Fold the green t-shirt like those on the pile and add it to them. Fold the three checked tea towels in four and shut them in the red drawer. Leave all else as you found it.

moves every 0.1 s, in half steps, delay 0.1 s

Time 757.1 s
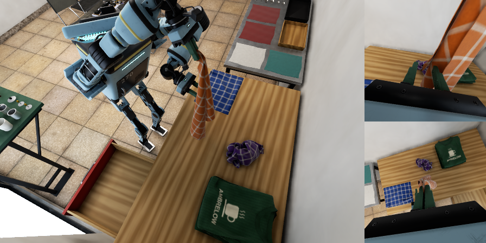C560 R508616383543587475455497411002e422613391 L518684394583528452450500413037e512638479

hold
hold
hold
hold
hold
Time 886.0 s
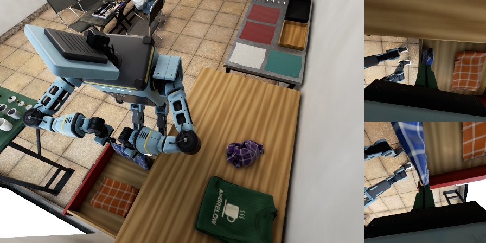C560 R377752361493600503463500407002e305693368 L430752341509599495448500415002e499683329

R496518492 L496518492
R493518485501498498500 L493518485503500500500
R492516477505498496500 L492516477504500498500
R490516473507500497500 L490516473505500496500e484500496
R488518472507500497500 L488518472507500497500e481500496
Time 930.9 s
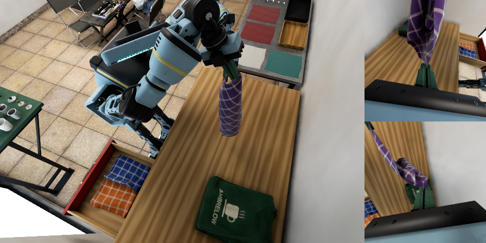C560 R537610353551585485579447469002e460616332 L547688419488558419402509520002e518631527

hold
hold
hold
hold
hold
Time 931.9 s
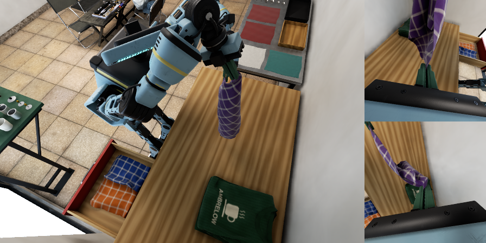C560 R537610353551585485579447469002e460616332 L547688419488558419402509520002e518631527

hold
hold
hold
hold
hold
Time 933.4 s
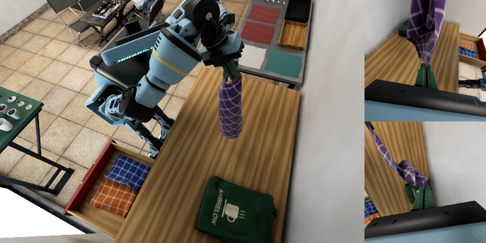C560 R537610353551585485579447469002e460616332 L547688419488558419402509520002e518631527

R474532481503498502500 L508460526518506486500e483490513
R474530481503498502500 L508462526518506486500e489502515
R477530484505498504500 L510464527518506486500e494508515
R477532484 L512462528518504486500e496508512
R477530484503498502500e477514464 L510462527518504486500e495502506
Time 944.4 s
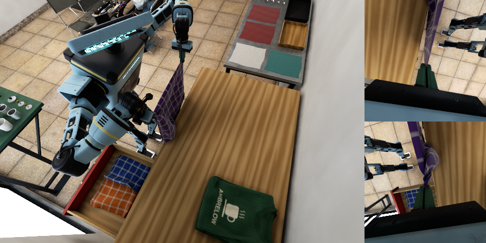C560 R447697363506598516593500463002e390662301 L489697470495599487407500536002e484651553

hold
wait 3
R497480500489500505500 L500488500
R493462503477500508500 L500478500
R491454506473500510500 L500474503
R493454507475500511500 L498474503
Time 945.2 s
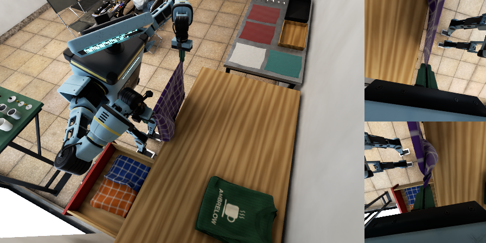C560 R446693363504600508593500464002e395658303 L489695470496599487407501536002e484650553

R492454504473500510500e543444526 L497472500
R492456504473500510500e534430532 L497474500e496486499
R489464505473500513500e530432534 L498480503e494488501
R485472504472500515500e527436537 L498486503e497492500
R485478504471500516500e525436540 L497490500
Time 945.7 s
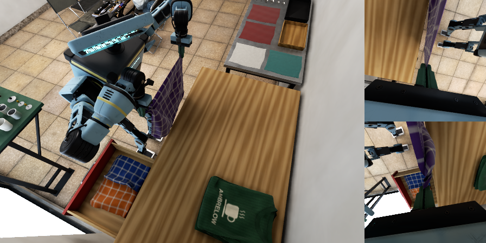C560 R443681365493598484593500464002e406642311 L488688470496599487407501536002e483647553

R486482502474500516500e522444541 L497492500
R491504499483500510500e508462526 L499502502
R498528496e496482509 L502512501
R502540494498500499500e498500499 L501520498
R502540497500500497500 L501522498
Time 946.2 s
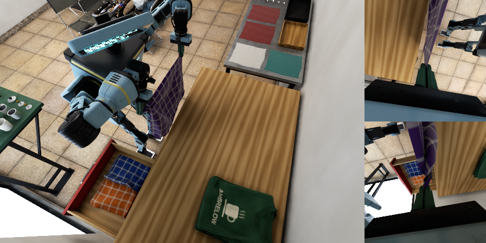C560 R441681365483593466593503463002e409630318 L488687470495599487407500536002e483647553

R502540497 L503520500
R501542496500500497500 L504522501
R501542496 L503520500
R502540497500500497500 L500520500
R502524497 L502512501
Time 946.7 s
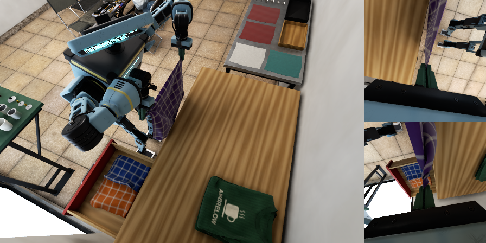C560 R441692364485593465593501463002e411635317 L488693470495599487407500536002e484649553

L502504501
hold
hold
hold
hold
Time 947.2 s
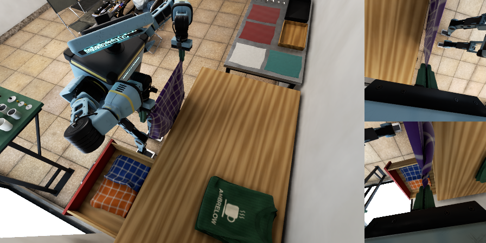C560 R442695364486593465593500463002e412636316 L488695470495599487407500536002e484650553

hold
hold
hold
hold
hold
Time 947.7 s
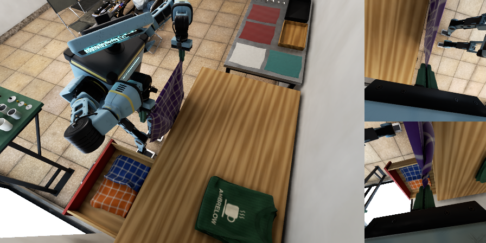C560 R442695364486593465593500463002e412636316 L488695470495599487407500536002e484650553

hold
hold
hold
hold
hold
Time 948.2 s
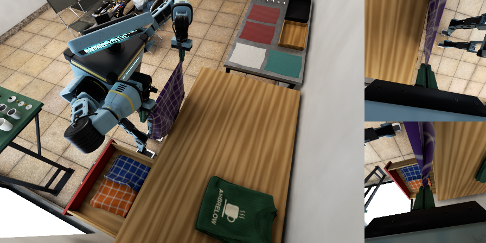C560 R442695364486593465593500463002e412636316 L488695470495599487407500536002e484650553

hold
hold
hold
hold
hold
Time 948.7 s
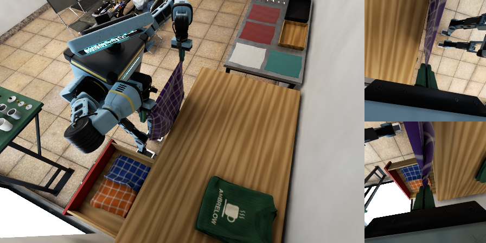C560 R442695364486593465593500463002e412636316 L488695470495599487407500536002e484650553

hold
hold
hold
hold
hold
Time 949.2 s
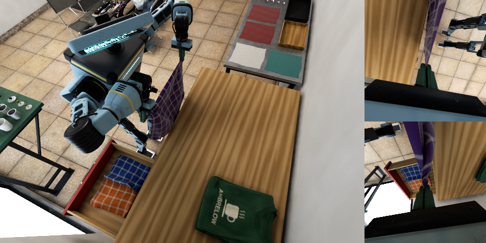C560 R442695364486593465593500463002e412636316 L488695470495599487407500536002e484650553

hold
hold
hold
hold
hold
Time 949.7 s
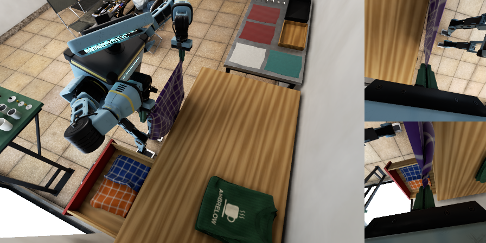C560 R442695364486593465593500463002e412636316 L488695470495599487407500536002e484650553

hold
R506522499504500498500 L503502500
R513546499508500496500 L504506498
R515554496510500497500e501528488 L505508496
R515552496510500497500 L505508496
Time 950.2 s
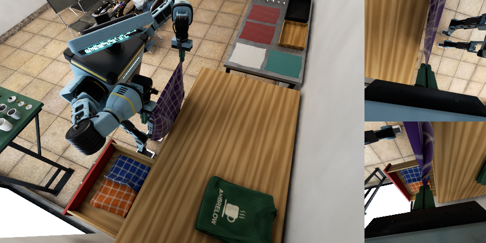C560 R443700364488594468593500463002e412639315 L489695470495599487407500536002e484650553

R516550499511500495500 L504508498
R513548499510500497500 L504506498
R508530499
R503510500501500498500
R500500500
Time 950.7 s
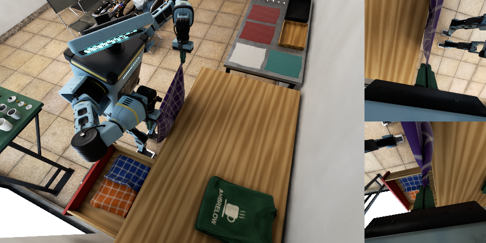C560 R447712363490596475593501463002e412647312 L490697469495599487407500536002e485651552

hold
hold
hold
R501500498
hold
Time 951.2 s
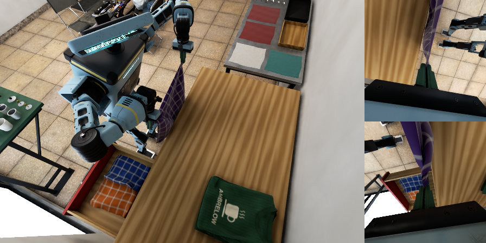C560 R447712363490596476593500463002e412647312 L490697469495599487407500536002e485650552

hold
hold
B504500500
B515500500
B530501501
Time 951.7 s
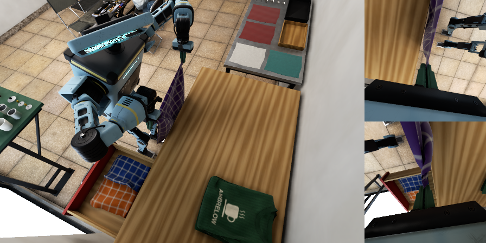C560 R447712363491596475593500463002e413647312 L490697469496599487407501536002e486650552

L510504497 B544501502
B551501502
B549501501
B540501501
B525501501
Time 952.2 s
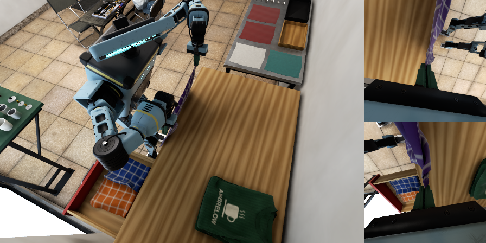C560 R470712355490596476593500463002e435647304 L512697461495599487407500536002e506651545

B509501501
hold
hold
hold
hold
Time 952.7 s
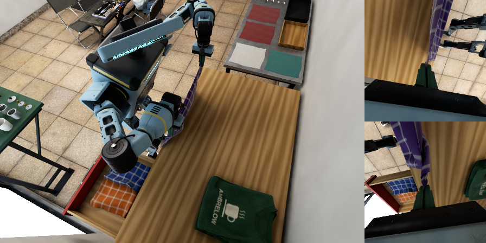C560 R475712354491596475593500464002e441647302 L517697460496599487407501536002e512651543

hold
hold
hold
hold
hold
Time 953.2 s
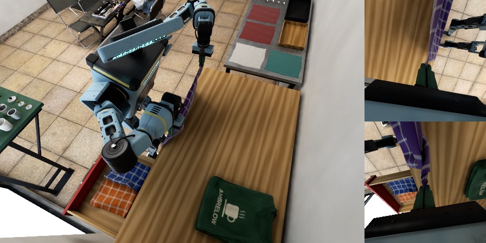C560 R475712353491596475593500464002e441647302 L517697460496599487407500536002e512651543

R520510490 L525510489498500499500
R540518482503500500500 L548520478498500496500
R548522478506500499500 L559524473
R546522477 L559522473498500496500
R545522478502500497500 L556522477499500494500
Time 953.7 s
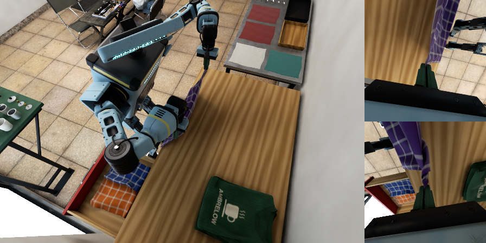C560 R482715350491597478593501464002e442650301 L526701456497599486407502536002e515652539

R546520481502500497500 L556520477499500494500
R547520480504502498500e512508504 L558520475496502495500e518500471
R548522478 L559524473496502495500
R548526478501500498500 L560530474497500493500
R548530481 L565536475497498490500
